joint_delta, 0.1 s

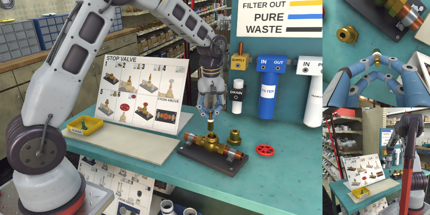R joints 30 32 97 0 51 -145, 810 -285 89, 1 0 -100, -43 90 0, 6, tips 18 -9 146, 18 13 146, -18 6 146, -18 -4 146. Torso joints 322. Camera 20 -535 514, 78 46 -43, 47 -88 -7

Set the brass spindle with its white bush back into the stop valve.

R500495495500511500494t500517492i500475487m500476486r500525485
